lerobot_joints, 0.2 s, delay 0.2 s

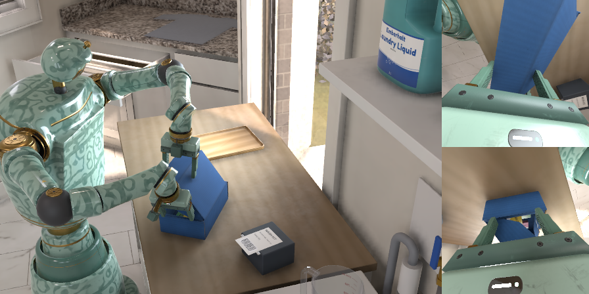R joints 101 45 -94 100 127 -78 -18, 516 -137 95, -1 42 -91, -100 -1 0, 80. L joints 119 3 -101 75 149 -106 14, 493 -30 182, -9 0 -100, 100 2 -9, 80. Torso joints 260. Base. Camera 1029 -1331 1057, -26 83 -49, 96 27 -3
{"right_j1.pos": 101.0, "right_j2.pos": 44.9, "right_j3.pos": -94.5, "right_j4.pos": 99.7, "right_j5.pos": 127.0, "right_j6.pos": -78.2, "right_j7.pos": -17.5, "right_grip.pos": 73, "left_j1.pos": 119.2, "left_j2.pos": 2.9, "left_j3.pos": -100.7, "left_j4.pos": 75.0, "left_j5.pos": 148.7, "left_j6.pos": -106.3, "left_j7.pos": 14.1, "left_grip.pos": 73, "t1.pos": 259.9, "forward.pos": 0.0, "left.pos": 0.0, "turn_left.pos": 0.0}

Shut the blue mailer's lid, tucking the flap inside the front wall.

{"right_j1.pos": 98.3, "right_j2.pos": 44.7, "right_j3.pos": -95.6, "right_j4.pos": 102.0, "right_j5.pos": 120.6, "right_j6.pos": -73.2, "right_j7.pos": -13.3, "right_grip.pos": 73, "left_j1.pos": 117.6, "left_j2.pos": 2.8, "left_j3.pos": -100.9, "left_j4.pos": 73.2, "left_j5.pos": 150.2, "left_j6.pos": -106.9, "left_j7.pos": 12.9, "left_grip.pos": 57, "t1.pos": 259.3, "forward.pos": 0.1, "left.pos": 0.1, "turn_left.pos": 0.0}
